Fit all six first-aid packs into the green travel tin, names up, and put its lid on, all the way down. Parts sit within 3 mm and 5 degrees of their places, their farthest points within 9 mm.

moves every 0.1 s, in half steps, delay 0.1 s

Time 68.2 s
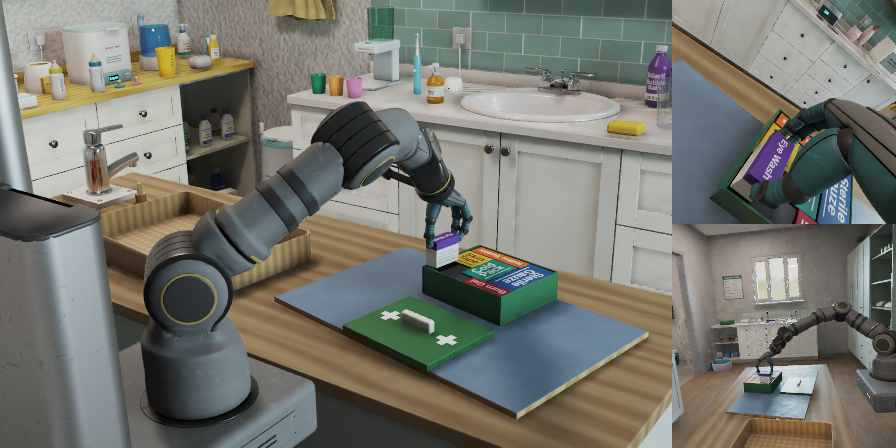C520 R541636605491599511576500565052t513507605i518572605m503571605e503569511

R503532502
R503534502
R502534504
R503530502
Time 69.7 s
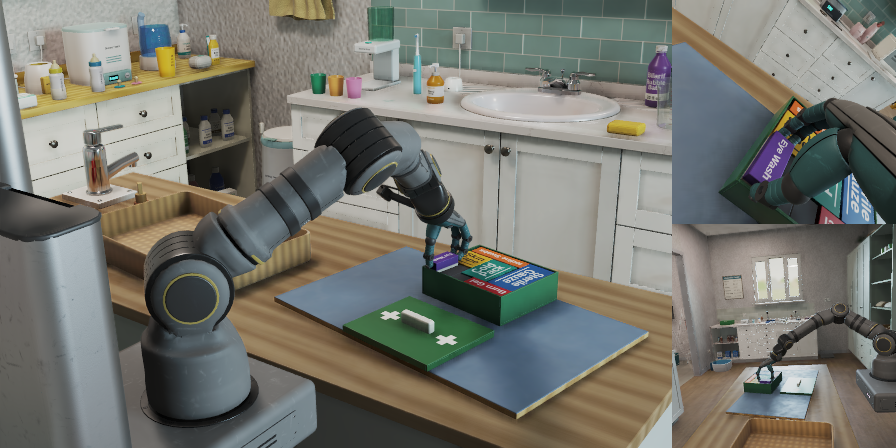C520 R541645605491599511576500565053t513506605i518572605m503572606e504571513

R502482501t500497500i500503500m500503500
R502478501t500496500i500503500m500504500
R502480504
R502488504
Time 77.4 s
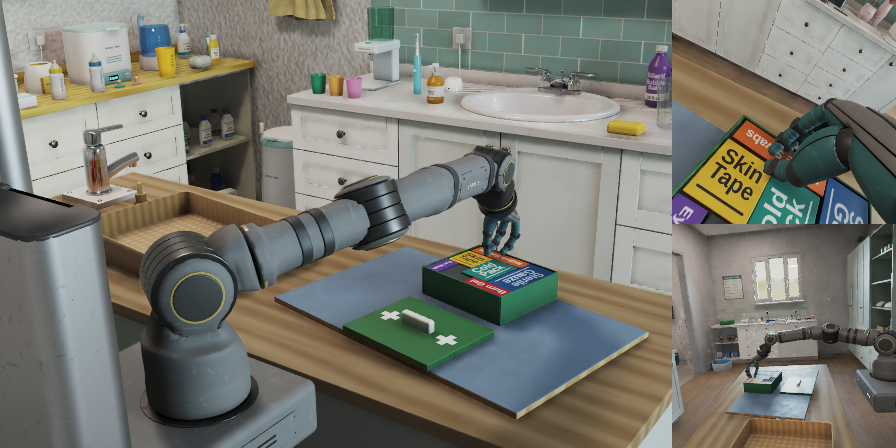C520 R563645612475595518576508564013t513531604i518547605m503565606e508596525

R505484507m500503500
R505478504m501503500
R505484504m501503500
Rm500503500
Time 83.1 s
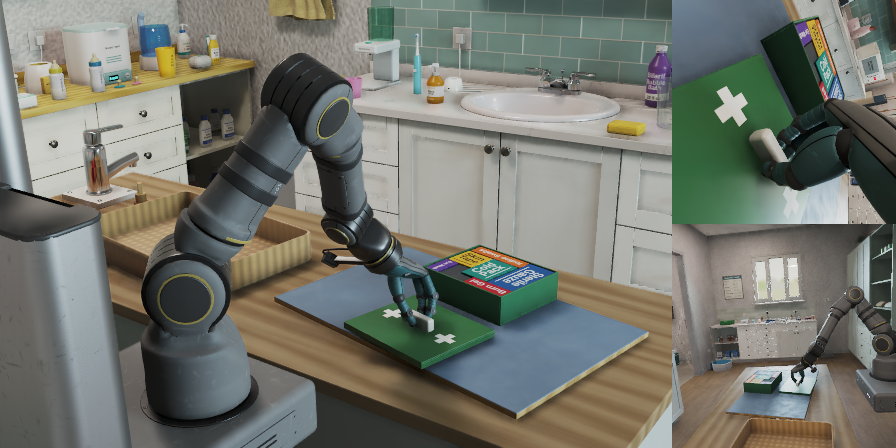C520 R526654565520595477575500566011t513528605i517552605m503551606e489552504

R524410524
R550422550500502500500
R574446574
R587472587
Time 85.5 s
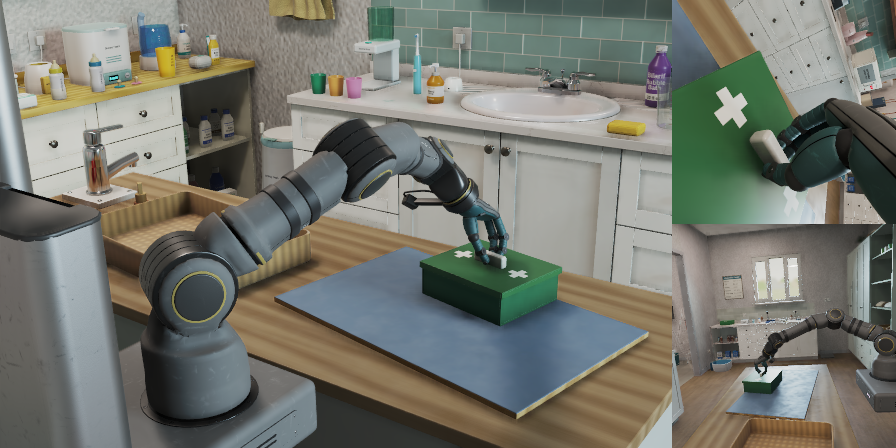C520 R561643599520595476575501566011t512527604i517551605m503551605e503577523

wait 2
R503510502t500509498m500496499
R503516502t500515495i500492498m500494498
R503522502t501519493i500489496m500493497
R503524502
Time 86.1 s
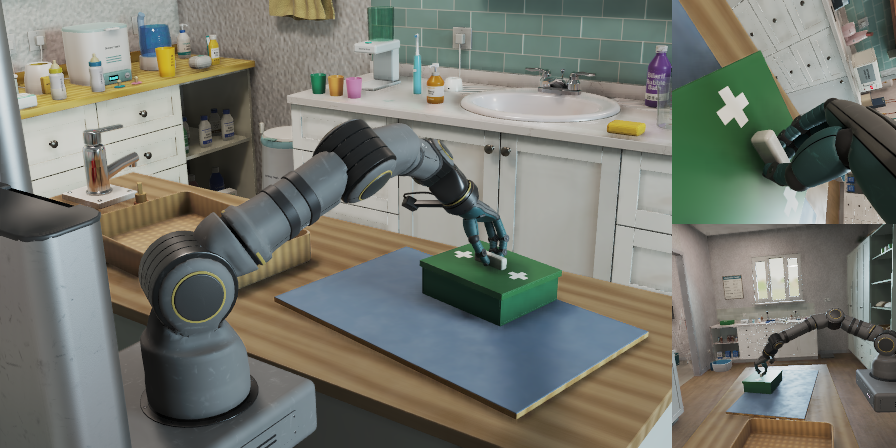C520 R561644599520595476575501566010t512528604i517551605m503551606e503577523

R503526502t502519493
R503524502
Rm501494498
hold
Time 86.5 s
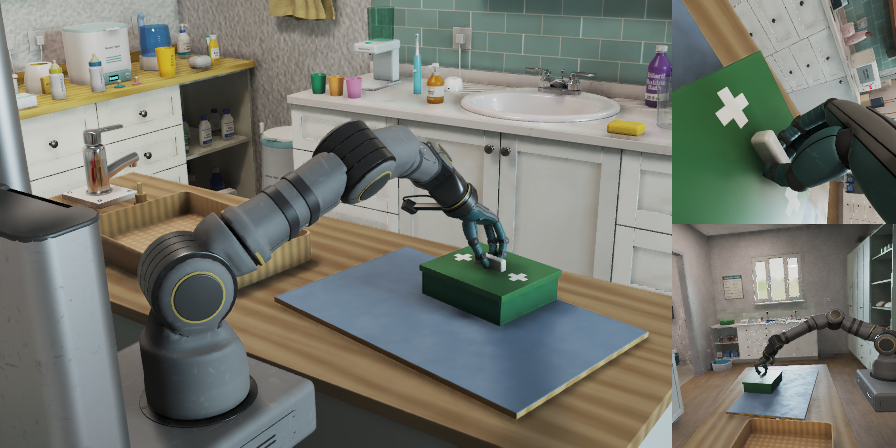C520 R560645599520595476575500566009t512528604i518550604m503550605e503578524

hold
R504510501t501510497i500495499m500497499
R504496501t500501500i500500501m499500500
R503482502t500499500i500501500m500501500
R503466502t500498500i500501500m500502500
R498442499t500498499i500502499m500502499
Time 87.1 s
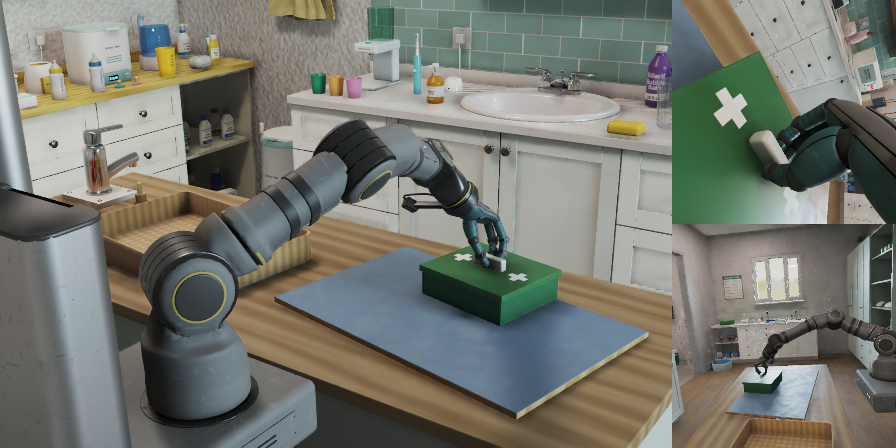C520 R560644599520595476575501566012t512526605i518551605m503551605e503577524

R493424492t500498500i500503500m500503500e488454470
R478416480t500492500i500510500m500509500e482440455
R466416466t500487500i500515501m500514500e475428442
R453426456t501487500m500513500
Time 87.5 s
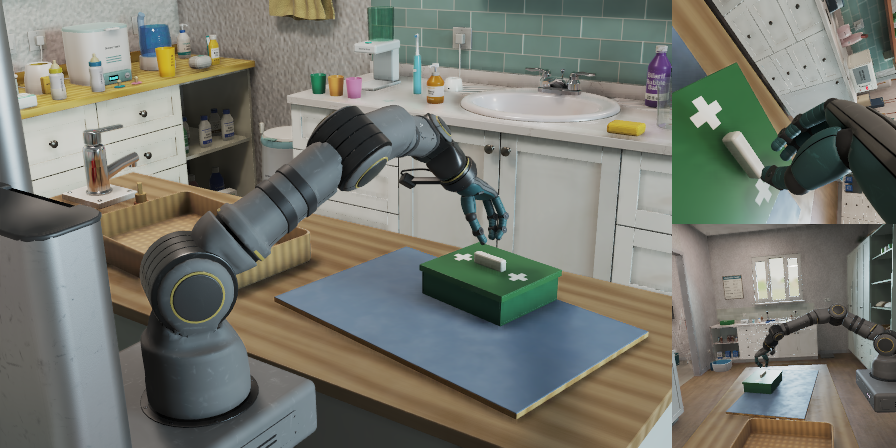C520 R559631597520595476575501566019t512523604i518555605m503555605e501571520

R452438454
R460456463
R474472475
R487488487
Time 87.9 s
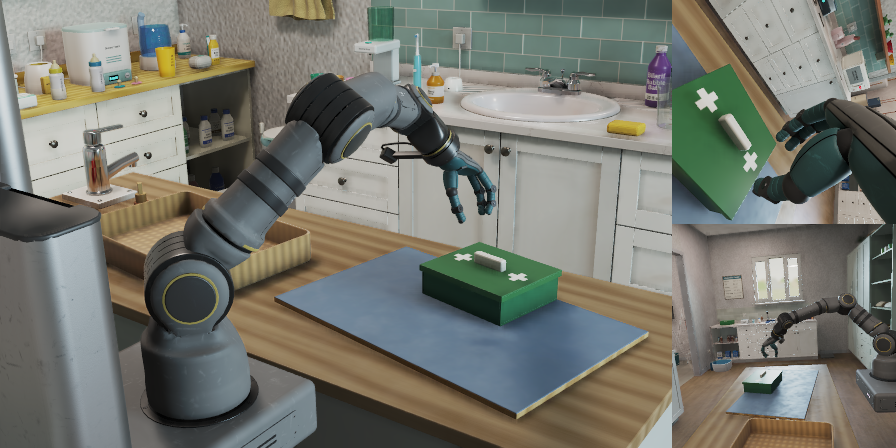C520 R550618589520595476575501566044t513511604i518567605m503567605e495559511

hold
hold
hold
hold
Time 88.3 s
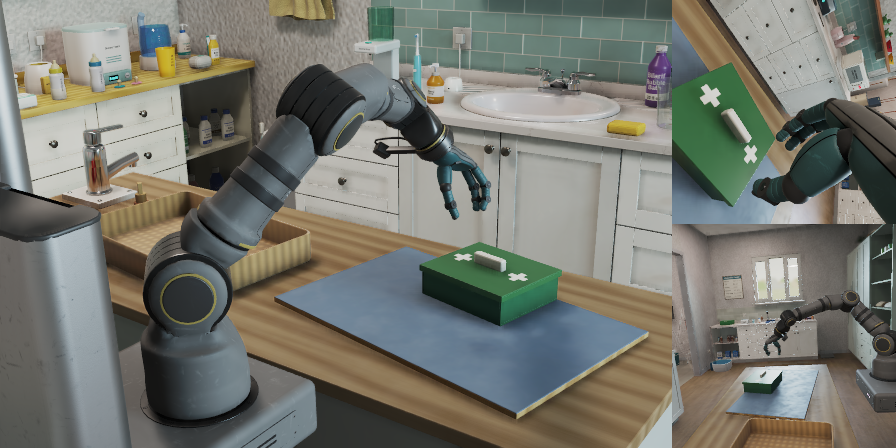C520 R548616586520595476575501566044t513510604i518567605m503568605e494557509

hold
hold
hold
hold
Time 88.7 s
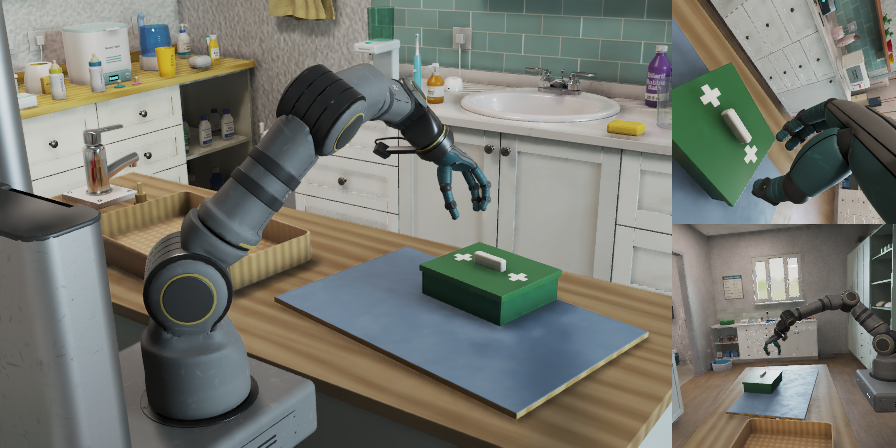C520 R548616587520595476575501566044t513510604i518567605m503568605e494557509

hold
hold
hold
hold
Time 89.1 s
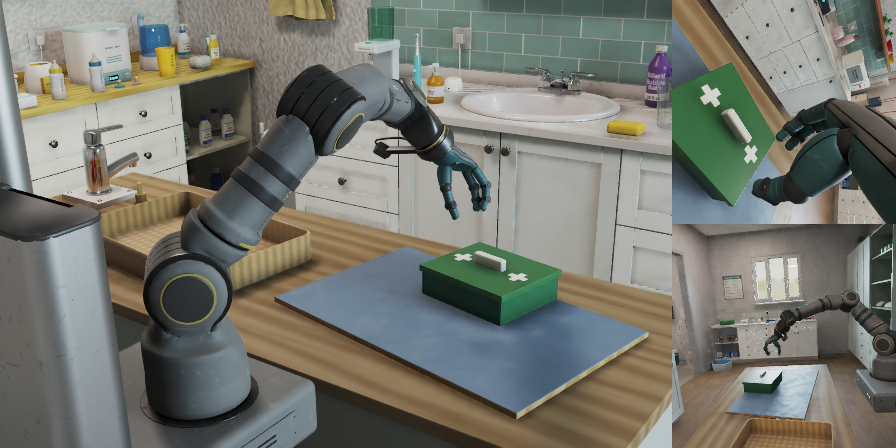C520 R548616587520595476575501566044t513510604i518567605m503568605e494557509

done
